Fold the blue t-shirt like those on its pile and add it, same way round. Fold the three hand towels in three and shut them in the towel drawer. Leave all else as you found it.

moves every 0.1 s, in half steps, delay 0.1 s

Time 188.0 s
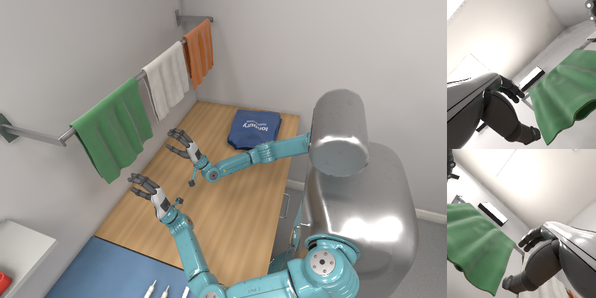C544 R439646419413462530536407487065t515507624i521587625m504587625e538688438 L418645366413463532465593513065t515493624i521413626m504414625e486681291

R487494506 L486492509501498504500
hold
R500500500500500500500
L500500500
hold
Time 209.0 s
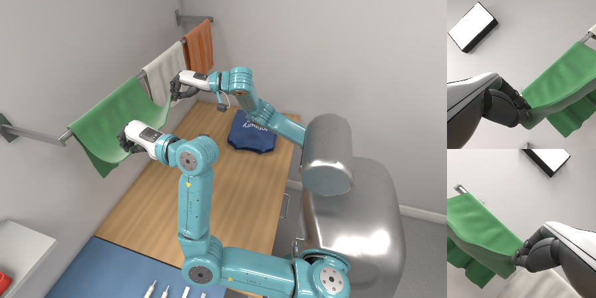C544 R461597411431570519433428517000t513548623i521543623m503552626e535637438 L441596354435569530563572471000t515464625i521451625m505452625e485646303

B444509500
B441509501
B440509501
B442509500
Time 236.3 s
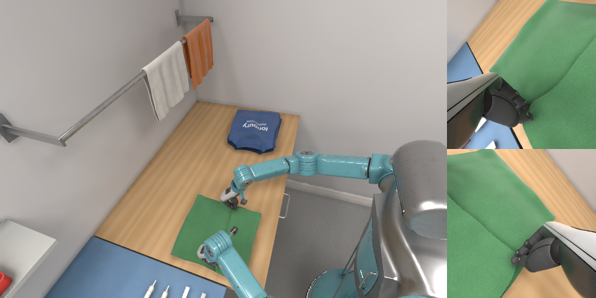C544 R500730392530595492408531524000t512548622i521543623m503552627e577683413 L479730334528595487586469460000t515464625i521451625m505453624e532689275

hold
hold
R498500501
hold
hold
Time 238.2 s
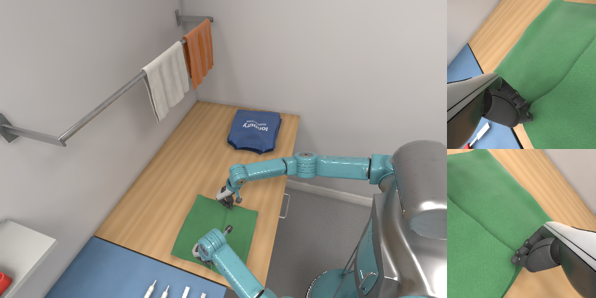C544 R495730394530595492408531524000t513549622i521544623m503553626e574680408 L474730335528595487586469460000t515463625i521450625m504452624e531686280

R498500501501500502500t503473503i501527503m501520499 L498500501501500502500t500519499i500475500m500474501
Rt503466504i500528503m501518499 L498498501t500523500i500475499m501477500
R498498501i499516500m501512499 Lt500515500i500486499m501489500
R498498501t500492500i499510499m500505500 L498498501t500505500i500495500
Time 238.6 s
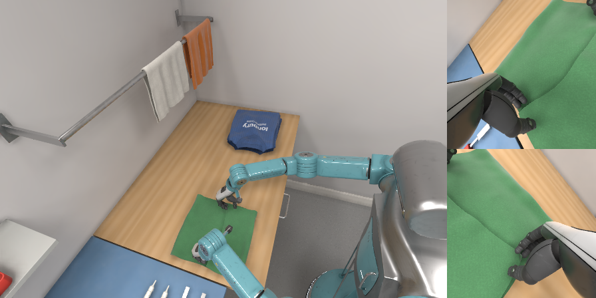C544 R495730394529595492408530524038t516519625i522571626m504574625e574680409 L474730335527595487587470460043t515482624i521424625m504425625e531686280

R496498501501500502500i499507499 L496498501503500501500t500499500i500500501
R496496501501500504500i499506500 L496494501503500503500t500499500
R496492501502500506500 L496492501502500506500i500501500
R494486502503500508500i500502500 L494486502503500508500
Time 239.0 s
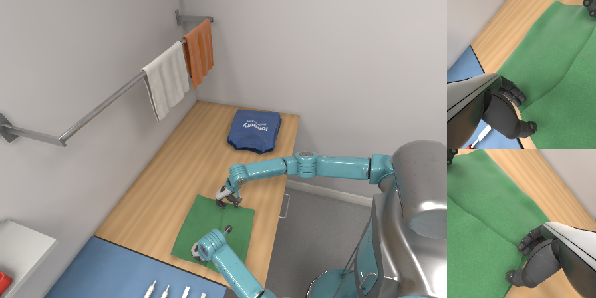C544 R494729394527596493407527524044t516518624i520579625m504576625e574680409 L473729336525596489587473460043t515482624i521424626m504424625e531686279

R493480505503500509500i501498500 L492482503503500509500
R489478504502500512500i501497500e506490517 L489478504506500511500
R487478505502500512500i500497500 L487476505506500513500
R485478505503500514500 L485478505506500513500
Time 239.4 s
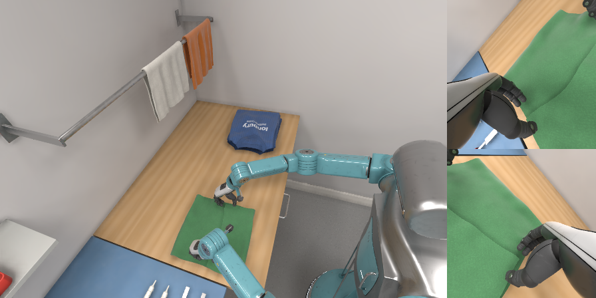C544 R491724395519598495405519525043t516518624i521576625m504576625e575678412 L471724337517598492589481459043t515482624i521425625m504424625e531686277

R485478505503500516500 L485480505506500513500
R483480506505500513500 L481480507505500513500
R482480508505500513500 L481480507505500513500
R479482507502500512500 L479480507506500513500
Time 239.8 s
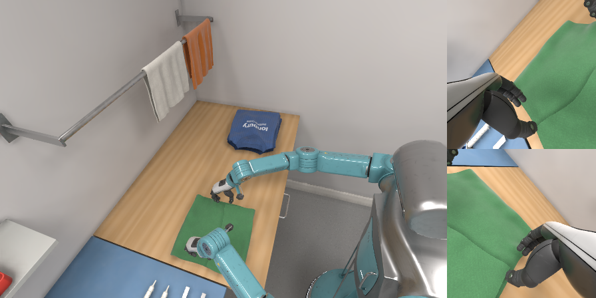C544 R487720397508600498404508525043t516518624i521576625m504576625e576678414 L466720338508600496590491458043t515482624i521425625m504424625e531685276

R479482507502500512500 L481482507506500511500
R481484507503500509500 L481484507503500509500
R485486505503500508500 L485488505503500508500
R491492503 L491492503
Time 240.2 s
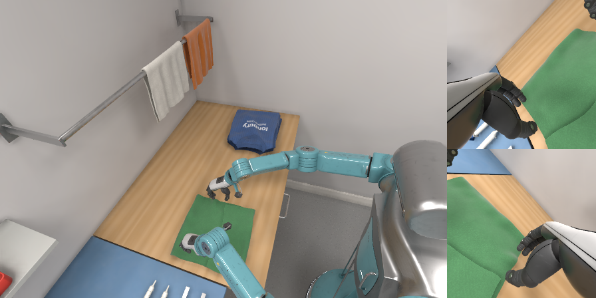C544 R483716398501600500403501525043t516518624i521576625m504576625e576677413 L462716340501600499591499458043t515482624i521425625m504424625e531684276

hold
R500500500501500502500
hold
hold
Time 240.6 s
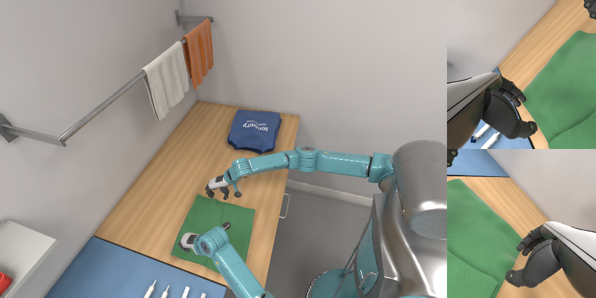C544 R482716399500600500403500525043t516518624i521576625m504576625e576677414 L462716340500600500591500458043t515482624i521425625m504424625e530684276

B502500500
B510500500
B525500500
B538500500
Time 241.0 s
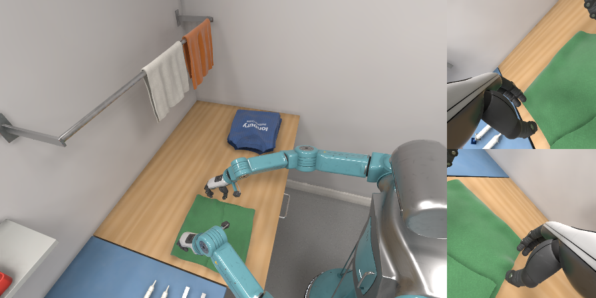C544 R480715399499600500403499525043t516518624i521576625m504576625e574677414 L459715341500600500591500458043t515482624i521425625m504424625e529684277

B542499500
B536499500
B522500500
hold
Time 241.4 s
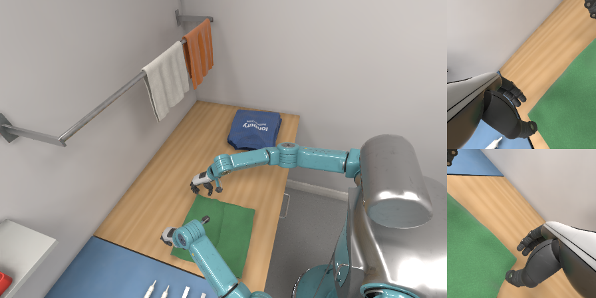C544 R463716406500600500403500525043t516518624i521576625m504576625e556677421 L442716347501600500591499458043t515482624i521425625m504424625e511684283

hold
hold
hold
hold
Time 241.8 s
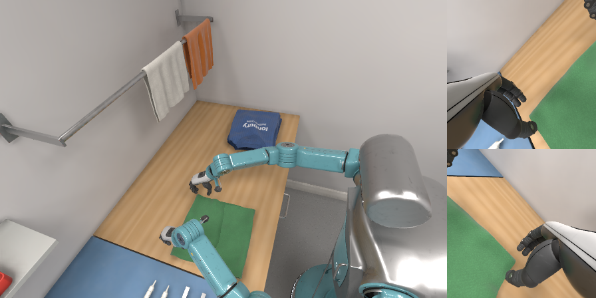C544 R464716405500600500403500525043t516518624i521576625m504576625e557677420 L443716347500600500591500458043t515482624i521425625m504424625e512684283

hold
hold
hold
hold
B508500500
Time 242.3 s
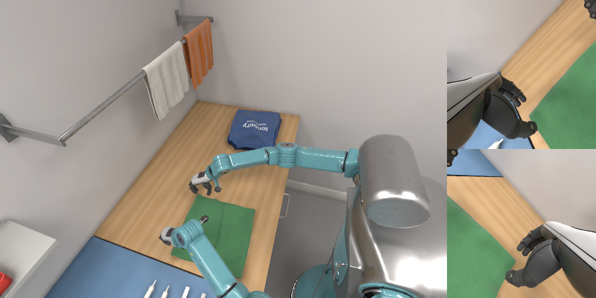C544 R463716405500600500403500525043t516518624i521576625m504576625e557677421 L443716347500600500591500458043t515482624i521425625m504424625e512684283

B521500500
B530500500
B527500500
B514500500
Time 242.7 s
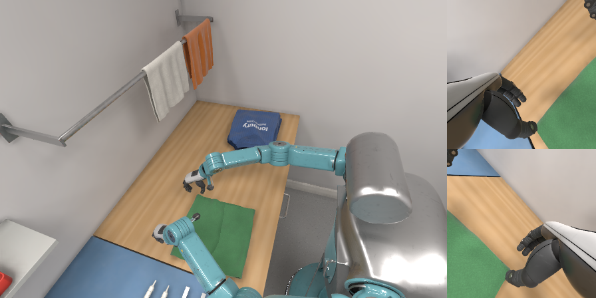C544 R453717409500600500403500525043t516518624i521576625m504576625e547677424 L432717350501600499591499458043t515482624i521425625m504424625e502684287

hold
hold
hold
hold
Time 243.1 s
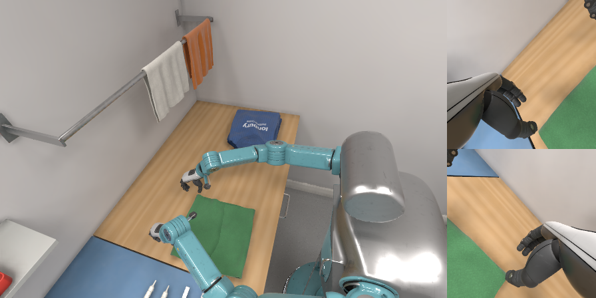C544 R453716409500600500403500525043t516518624i521576625m504576625e546677424 L432716350500600500591500458043t515482624i521425625m504424625e501684287

hold
hold
R498508501 L502508499500498500500
R496518501499498498500 L504518499499496498500
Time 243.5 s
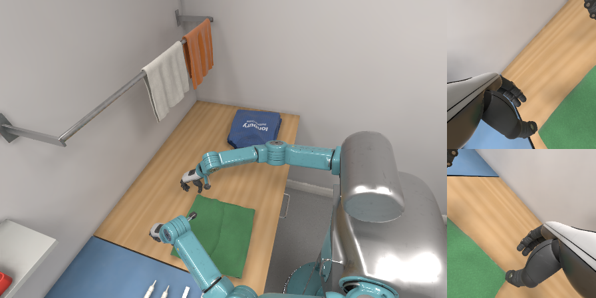C544 R453716409500600500403500525043t516518624i521576625m504576625e546677424 L433716350500600500591500459043t515482624i521425625m504424625e501684287

R496524499 L505524496499496498500
R496524499499498498500 L507526495499496498500
R496528499499498496500 L507528495499494498500
R496530499499498496500 L506528498499492496500
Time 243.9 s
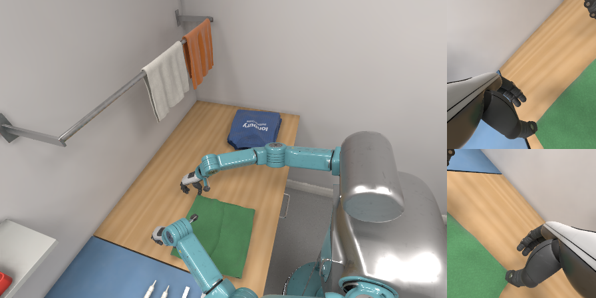C544 R452721409502600500403502524043t516518624i521576625m504576625e546678423 L434721349502600499592498462043t515482624i521425625m504424625e502687286

R497528499499496496500 L504528499499492496500
R497526499 L502526499499494498500
R498524501 L502524499499496498500
R500522500 L500522500
